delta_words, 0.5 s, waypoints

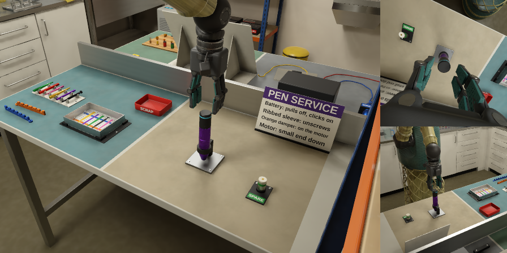R 47 420 736, -1 100 0, -89 -1 46, 52. Base. Camera 632, 0 56 83, 100 -1 0

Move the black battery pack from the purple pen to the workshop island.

R down 46 near 2 B500500500
